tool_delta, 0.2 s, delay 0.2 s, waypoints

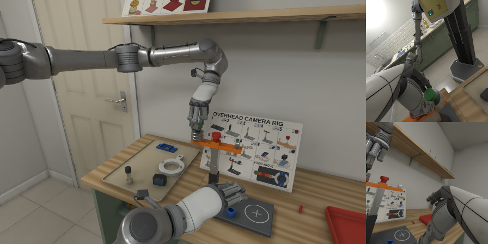R 91 400 417, 49 66 57, 76 -64 10, 104, tips 9 -10 133, 25 112 135, 6 113 135, -11 113 131. L 53 291 677, 0 100 -1, 47 1 88, 29, tips 15 -27 134, 26 -72 136, 7 -72 136, -11 -46 60. Base. Camera 624, 0 38 92, 100 1 0

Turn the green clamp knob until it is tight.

R501500500499500499500t500500500i500500500m500500500r500500500 L501501500499500411509t499505500i500493500m500493500r500501502 B500500500
